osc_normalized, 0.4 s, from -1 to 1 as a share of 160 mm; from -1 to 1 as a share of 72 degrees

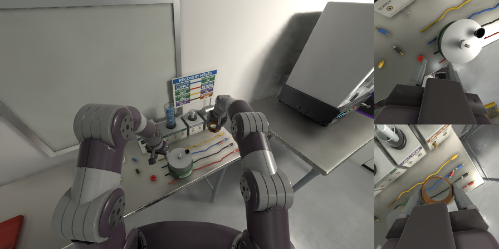R 661 -145 226, 32 2 -95, 7 -100 0, 76. L 445 148 188, 13 -8 -99, -18 -98 5, 52. Base. Camera 27 3 817, 73 2 -69, 3 -100 0

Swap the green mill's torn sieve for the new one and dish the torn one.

[0.000, 0.000, 0.000, 0.000, 0.000, 0.000, -0.42, -0.168, 0.329, -0.214, 0.030, 0.086, 0.164, -0.16, 0.000, 0.000, 0.000]
